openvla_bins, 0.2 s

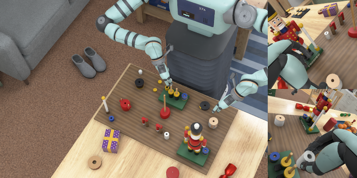R 174 -39 1843, 34 46 82, 13 84 -52, 17, tips 12 22 105, 20 51 106, 6 52 105. L 396 85 1751, -8 33 94, 76 -59 27, 41, tips 13 -3 97, 13 -76 98, 5 -36 62. Base. Camera 1755, -9 -51 -85

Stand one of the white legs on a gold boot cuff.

132 130 133 128 128 128 5 128 128 128 128 128 128 128 128 128 128 128 128 128 128 128 129 128 128 128 128 128 128 128 128 128 128 128 128
